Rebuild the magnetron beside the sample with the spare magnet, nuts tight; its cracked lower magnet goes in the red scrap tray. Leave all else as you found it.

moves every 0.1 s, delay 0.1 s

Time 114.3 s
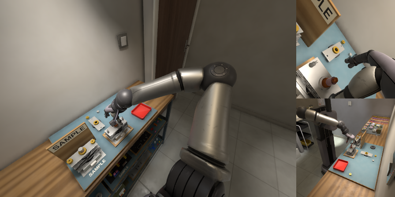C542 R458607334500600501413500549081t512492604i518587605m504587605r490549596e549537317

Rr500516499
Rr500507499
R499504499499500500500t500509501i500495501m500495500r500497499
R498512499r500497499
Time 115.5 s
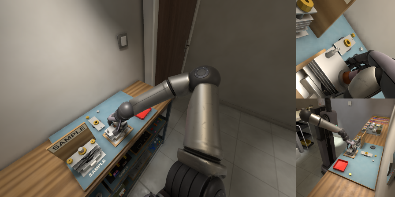C542 R458625334500600499413500550069t513499604i518579606m503580605r490581602e543543322

R499503499i500491500
Rt500505500i500495500m500495500
Rt500505500i500497500m500498500
Rt500506500i500498500r500495500
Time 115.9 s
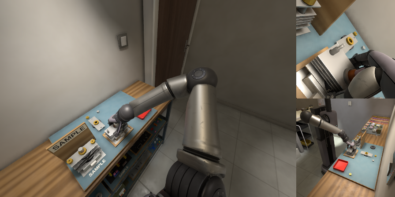C542 R458627334500600499413500550053t513505604i517570605m503570605r490570602e542544323

Rt500511500i500495500m500497499
Rt501515499i500492499m500496499
hold
Rt501515499i500491499m500494499r500498500
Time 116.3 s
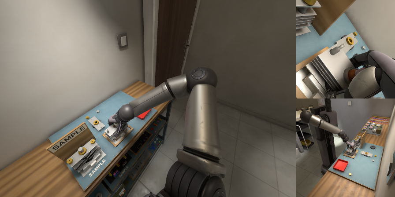C542 R458627334500600499413500550050t513507604i518570605m503570605r490566602e542544323

hold
hold
R500492499t501515499r500498500
R500484499e506493495
R500475499e508489492
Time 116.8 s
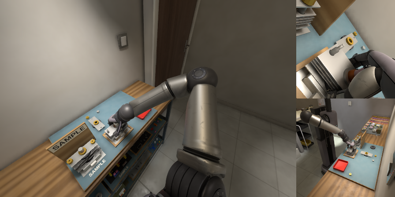C542 R458626334500600499413500550050t513507605i518569605m503569605r490565602e543543322

R500472498e508488491
R500470499e508488490
R500470499
R499469499
